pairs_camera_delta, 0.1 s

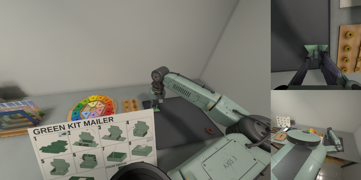R 125 111 633, 0 77 64, -100 5 -6, 10. Base. Camera 1353, 0 -77 -64

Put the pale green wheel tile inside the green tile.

position x=-5 y=-14 z=-12 rotation rx=+0.0 ry=+10.8 rz=+9.0 grip=-10 | base forward=+0 left=+0 turn_left=+0.0
